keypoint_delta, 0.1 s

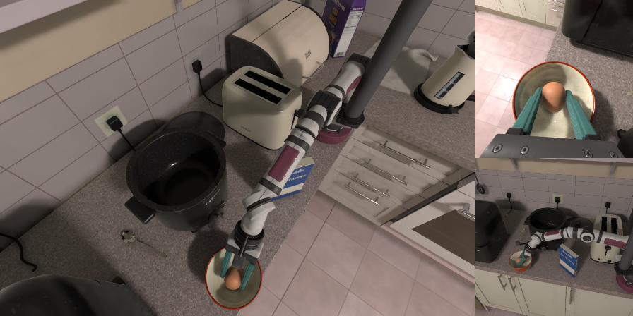R -18 658 60, -24 83 -50, -90 0 43, 46. Camera 726, -1 83 56, 100 1 0

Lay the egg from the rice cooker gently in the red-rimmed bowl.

R501521500496500502504500498
